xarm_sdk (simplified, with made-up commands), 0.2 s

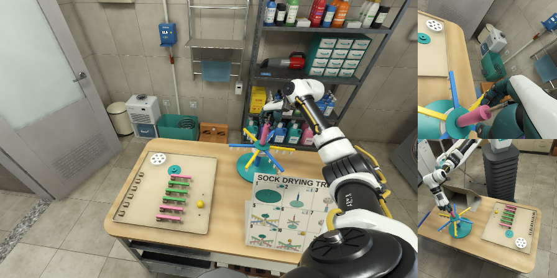R 483 -586 297, -1 -1 -100, 97 24 -1, 27, tips 15 26 124, 24 68 125, 6 68 125, -10 39 64, -21 39 59. Base. Head -30 42. Camera 64 -49 790, 64 -37 -67, -50 -87 0
arm.set_servo_cartesian([483.1, -586.1, 296.8, -179.4, 0.2, 103.6])
arm.set_gripper_position(241)
arm.move_thumb(14.6, 25.5, 124.1)
arm.move_index(23.6, 67.6, 125.3)
arm.move_middle(6.4, 67.9, 125.2)
arm.move_ring(-9.5, 39.2, 63.7)
arm.move_little(-21.2, 39.0, 58.5)
base.move(0.0, 0.0, 0.0)
head.move(-30.0, 41.9)

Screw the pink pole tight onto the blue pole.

arm.set_servo_cartesian([484.4, -584.2, 296.7, -179.8, -0.2, 122.1])
arm.set_gripper_position(242)
arm.move_thumb(14.4, 25.7, 124.3)
arm.move_index(23.6, 67.5, 125.2)
arm.move_middle(6.4, 68.2, 125.2)
arm.move_ring(-9.5, 40.2, 64.8)
arm.move_little(-21.3, 39.3, 59.9)
